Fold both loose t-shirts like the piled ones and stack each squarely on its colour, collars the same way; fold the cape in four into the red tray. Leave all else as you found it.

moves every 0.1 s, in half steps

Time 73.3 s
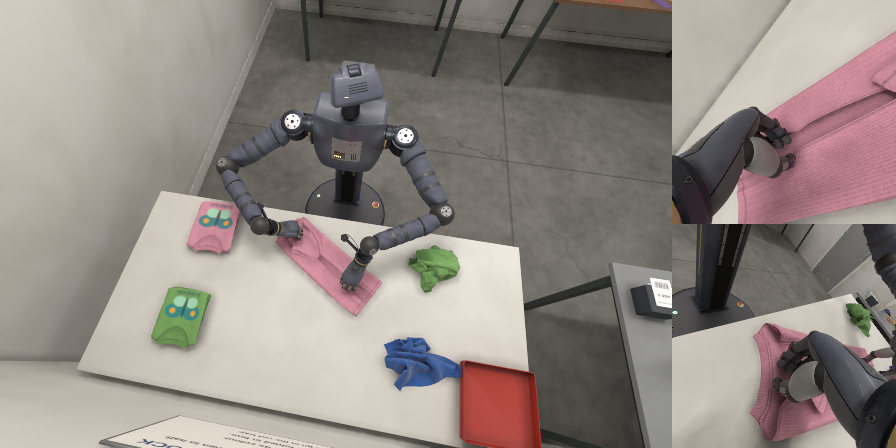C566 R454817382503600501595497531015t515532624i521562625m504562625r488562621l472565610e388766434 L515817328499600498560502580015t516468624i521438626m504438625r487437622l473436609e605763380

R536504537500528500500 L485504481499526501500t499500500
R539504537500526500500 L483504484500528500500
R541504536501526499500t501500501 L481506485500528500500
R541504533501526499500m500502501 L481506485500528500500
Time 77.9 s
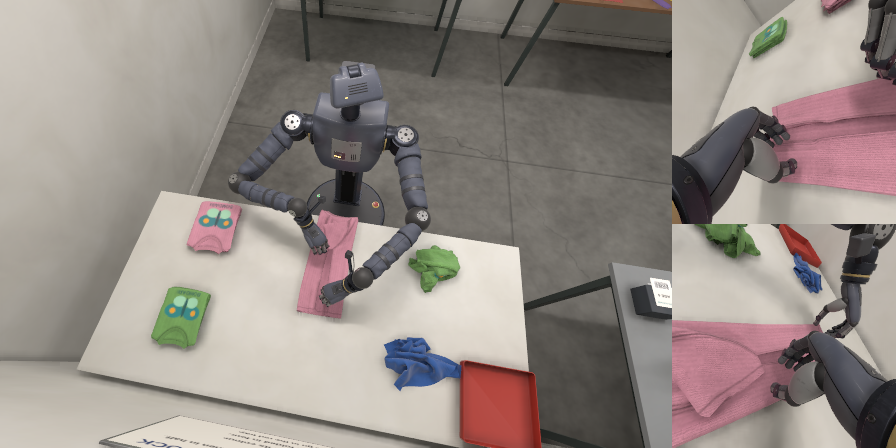C566 R485802360502600503561501421032t515524625i521570625m504571625r488571622l472573610e402772418 L500804312500600504595499530032t515477624i521430626m504429625r487429622l473427609e579757371

R457496397500512500500e513482477 L516496474501482499500
R459498401500512500500t500497500i500502500m500502500r500502500 L513496474501482499500t500503500i500498500m500498500r500498500l500498500
R459498404500512500500 L511496474500482500500l500498500
R460496408500512500500t500498500i500502500m500502500r500502500l500502500 L509498476500482500500t500503500i500498500m500498500r500497500l500497500
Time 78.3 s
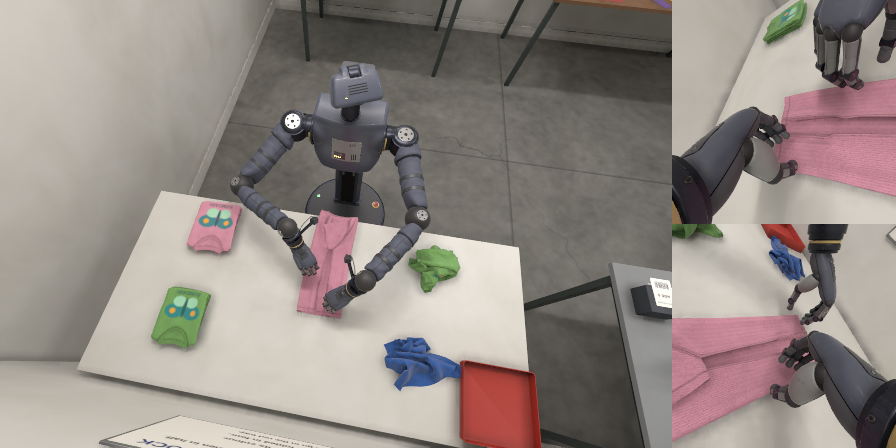C566 R476801339503600504554502416036t515521625i521572625m504573625r487573622l472575610e406769412 L503804306500600505590498543036t514479624i521428626m504427626r487427622l473425609e579755371

R465498415500512500500 L509498479501482499500
R469500422500510500500t500498500i500502500m500502500r500502500l500503500 L506498479501482499500i500498500m500498500l500498500
R472500430501510501500 L502498480501482499500t501501500
R477500440501512501500t500498500i500502500m500502500 L498500482501482499500t501501500i500498500m500498500r500499500l500499500
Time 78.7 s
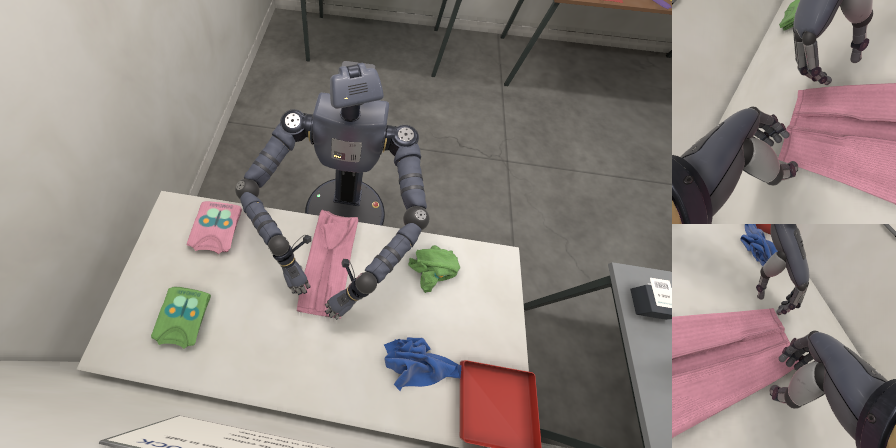C566 R469801321503600506548504412040t515519625i521574625m504575625r487575622l472578610e414766406 L505803301500600506584497555040t515481624i521426626m504425626r487425622l473423609e577754370

R487504447500510500500r500501500 L494504483501482499500
R497512448500508500500r500501500 L494510483500482500500t500502500r500498500l500499500
R507522446500508500500 L492516485501484501500
R514530444500508500500t501499500i500501500m500501500r500501500l501501500 L494524483503484500500i500499500m500499500l500499500
